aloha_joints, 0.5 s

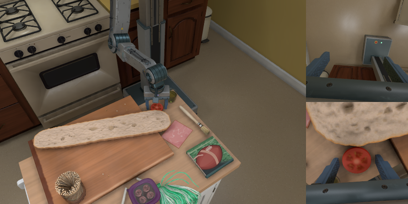R joints 11 17 93 17 -104 31, 524 -358 14, 0 0 -100, -50 -87 0, 73. L joints -11 147 119 139 -55 19, 451 379 465, 0 0 -100, 0 -100 0, 110. Torso joints 936. Camera 1135 -747 899, -55 33 -76, 53 85 -1
[-0.195, 2.558, 2.085, 2.422, -0.962, 0.337, 1.00, 0.198, 0.292, 1.619, 0.295, -1.811, 0.536, 0.66, 0.936]

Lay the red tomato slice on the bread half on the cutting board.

[-0.199, 2.562, 2.082, 2.426, -0.961, 0.334, 1.00, 0.197, 0.290, 1.611, 0.291, -1.803, 0.534, 0.64, 0.936]
